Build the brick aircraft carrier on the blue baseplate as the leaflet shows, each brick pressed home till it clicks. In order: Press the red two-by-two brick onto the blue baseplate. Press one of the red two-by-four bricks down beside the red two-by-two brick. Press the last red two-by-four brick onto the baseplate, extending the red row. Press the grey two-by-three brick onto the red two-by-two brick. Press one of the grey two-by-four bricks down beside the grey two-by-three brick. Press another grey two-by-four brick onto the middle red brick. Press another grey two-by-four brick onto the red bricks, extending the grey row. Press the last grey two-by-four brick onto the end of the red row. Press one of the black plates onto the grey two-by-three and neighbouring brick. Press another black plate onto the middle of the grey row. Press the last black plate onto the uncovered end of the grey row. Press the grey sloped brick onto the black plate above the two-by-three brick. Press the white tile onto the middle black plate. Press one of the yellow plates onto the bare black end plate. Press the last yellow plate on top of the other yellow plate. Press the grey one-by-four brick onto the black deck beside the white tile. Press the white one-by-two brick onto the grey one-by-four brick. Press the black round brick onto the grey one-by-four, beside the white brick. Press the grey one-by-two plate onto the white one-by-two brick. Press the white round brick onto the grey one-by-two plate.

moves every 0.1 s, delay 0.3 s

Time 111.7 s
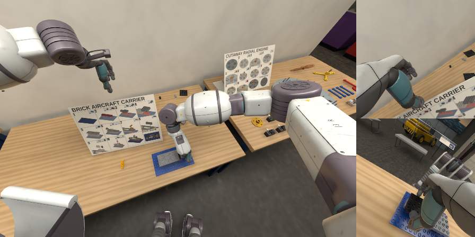C554 R507667313507600503533501406033t524522639i524594640m508555579e591575322 L419595370500600500524500403069t521487653i530397655m506398654e334532272

R501504500
R500505500
R500505500
hold
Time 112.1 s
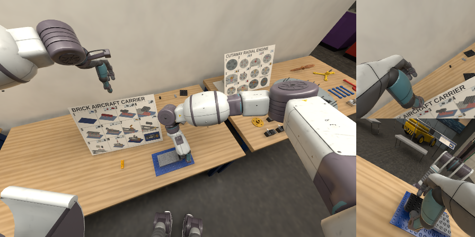C554 R506667314507600504533501406033t524522639i524594640m508555579e591575322 L419595370501600500524500403069t521487653i530397655m506398654e334532272

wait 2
R500501500
R500498500
R501497501
R501498501500499501500
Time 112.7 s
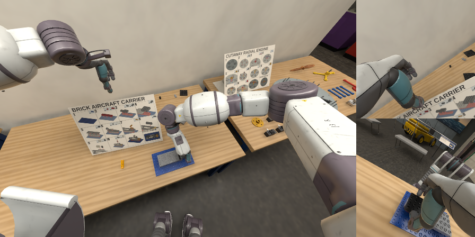C554 R506667314508600503533501406033t524521638i524594639m508555579e591575322 L419595370501600500524500403069t521487653i530397655m506398654e334532272

R500501500
R500502499
R500502500
R501501501
